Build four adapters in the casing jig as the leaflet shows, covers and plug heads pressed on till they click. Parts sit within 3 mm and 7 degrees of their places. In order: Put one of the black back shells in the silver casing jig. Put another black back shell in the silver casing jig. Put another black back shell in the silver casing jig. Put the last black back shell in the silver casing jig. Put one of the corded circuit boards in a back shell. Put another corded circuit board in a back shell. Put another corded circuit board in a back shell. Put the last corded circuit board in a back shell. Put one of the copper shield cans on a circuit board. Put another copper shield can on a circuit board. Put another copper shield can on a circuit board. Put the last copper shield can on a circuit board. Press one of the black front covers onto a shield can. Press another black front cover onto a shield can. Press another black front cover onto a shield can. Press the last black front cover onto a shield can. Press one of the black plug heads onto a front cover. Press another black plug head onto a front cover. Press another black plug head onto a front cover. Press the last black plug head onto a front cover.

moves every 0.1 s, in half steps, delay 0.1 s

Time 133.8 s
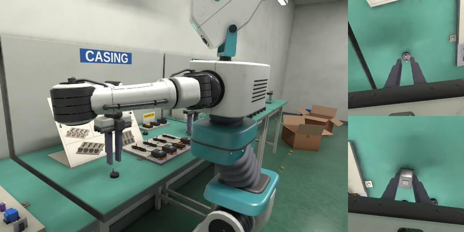C513 R534604579500600500575499566038e607517577 L449594441500600500564500577026e448524366

R483448452500494500500e490478501 L500510500
R474470427500492500500 Le499492501
R465490407500490500500
R461498394499490499500
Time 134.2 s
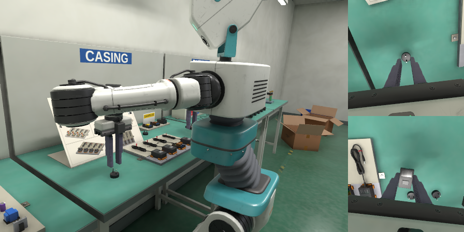C513 R531594569500600501573499568038e604513578 L449596441500600500564500577026e448524366

R461500389497490500500
R461500389499490501500
R461500389499488501500
R461500389497488500500
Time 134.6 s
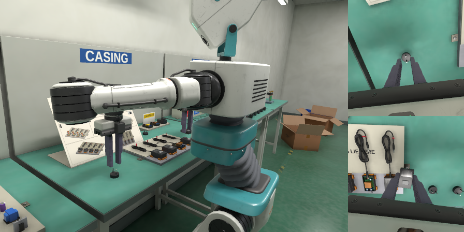C513 R522594545500600501568499574038e587511579 L449596441500600500564500577026e448524366

R461500394497490500500
R465502404499490501500e402492477
R473500425499492501500e419492474
R483500452
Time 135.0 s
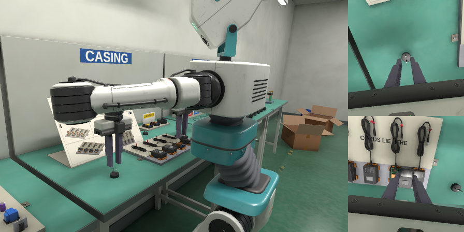C513 R514594522500600501561499579038e564509576 L449596441500600500564500577026e448524366

R491500475499498501500
hold
R499500499
L500500500
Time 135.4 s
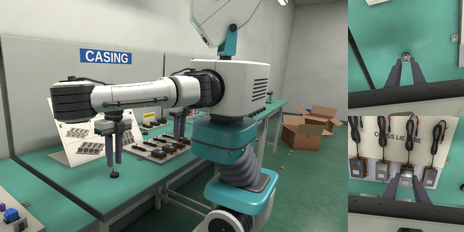C513 R512594515500600500559500580038e556509573 L449596441500600500564500577026e448523366

hold
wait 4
R500516503 L500512500500498500500
R500530503499500499500 L501524501
R501528501 L501530501500498500500
